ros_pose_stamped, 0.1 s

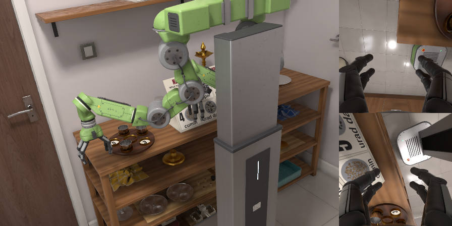R 282 -26 120, -1 0 -100, -94 34 0, 66, tips 18 -41 146, 18 41 147, -18 41 146, -18 -41 147. L 277 527 120, 0 0 -100, 1 -100 0, 99, tips 18 58 147, 18 -58 147, -18 -58 146, -18 58 146. Base. Camera -929 827 883, 78 -45 -45, -54 -84 -9
right_pose: {position: {x: 0.2815, y: -0.0257, z: 0.1196}, orientation: {x: 0.575, y: -0.818, z: 0.000, w: 0.004}}
right_gripper: {position: 0.0664}
right_thumb: {thumb_x: 0.0184, thumb_y: -0.0413, thumb_z: 0.1464}
right_index: {index_x: 0.0184, index_y: 0.0411, index_z: 0.1471}
right_middle: {middle_x: -0.0184, middle_y: 0.0415, middle_z: 0.1464}
right_ring: {ring_x: -0.0184, ring_y: -0.0409, ring_z: 0.1471}
left_pose: {position: {x: 0.2772, y: 0.5268, z: 0.1204}, orientation: {x: -1.000, y: -0.007, z: 0.002, w: 0.001}}
left_gripper: {position: 0.0995}
left_thumb: {thumb_x: 0.0182, thumb_y: 0.0577, thumb_z: 0.1470}
left_index: {index_x: 0.0184, index_y: -0.0578, index_z: 0.1467}
left_middle: {middle_x: -0.0184, middle_y: -0.0579, middle_z: 0.1465}
left_ring: {ring_x: -0.0184, ring_y: 0.0579, ring_z: 0.1465}
base: {forward: 0.0000, left: 0.0000, turn_left: 0.000}

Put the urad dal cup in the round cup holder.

right_pose: {position: {x: 0.2820, y: -0.0269, z: 0.1194}, orientation: {x: 0.575, y: -0.818, z: -0.001, w: 0.003}}
right_gripper: {position: 0.0659}
right_thumb: {thumb_x: 0.0184, thumb_y: -0.0410, thumb_z: 0.1464}
right_index: {index_x: 0.0184, index_y: 0.0408, index_z: 0.1470}
right_middle: {middle_x: -0.0184, middle_y: 0.0416, middle_z: 0.1463}
right_ring: {ring_x: -0.0184, ring_y: -0.0412, ring_z: 0.1471}
left_pose: {position: {x: 0.2777, y: 0.5256, z: 0.1210}, orientation: {x: -1.000, y: -0.007, z: 0.002, w: 0.002}}
left_gripper: {position: 0.0997}
left_thumb: {thumb_x: 0.0181, thumb_y: 0.0576, thumb_z: 0.1470}
left_index: {index_x: 0.0184, index_y: -0.0581, index_z: 0.1467}
left_middle: {middle_x: -0.0184, middle_y: -0.0578, middle_z: 0.1469}
left_ring: {ring_x: -0.0184, ring_y: 0.0579, ring_z: 0.1469}
base: {forward: -0.0010, left: -0.0569, turn_left: 0.000}
